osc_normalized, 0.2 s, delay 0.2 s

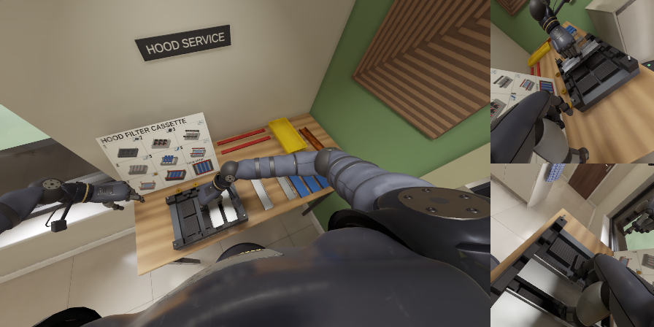R 367 44 68, 1 0 -100, -8 100 0, 25, tips 15 20 124, 15 74 125, 6 45 63, -10 43 56, -22 42 51. L 438 329 137, 0 0 -100, -7 100 0, 40, tips 15 -9 124, 15 -84 126, 6 -44 74, -10 -40 66, -21 -39 60. Base. Head -18 58. Camera 116 -21 748, 50 -16 -85, -31 -95 0

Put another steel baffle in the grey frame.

[0.000, -0.001, -0.036, 0.000, 0.000, 0.000, 0.80, 0.000, 0.000, 0.000, 0.000, 0.000, 0.000, 0.000, 0.000, 0.000, 0.000, 0.000, 0.000, 0.000, 0.000, 0.000, 0.000, 0.000, 0.000, 0.000, 0.000, 0.000, 0.18, 0.000, 0.000, 0.000, 0.000, 0.000, 0.000, 0.000, 0.000, 0.000, 0.000, 0.000, 0.000, 0.000, 0.000, 0.000, 0.000, 0.000, 0.000, 0.000, 0.000]
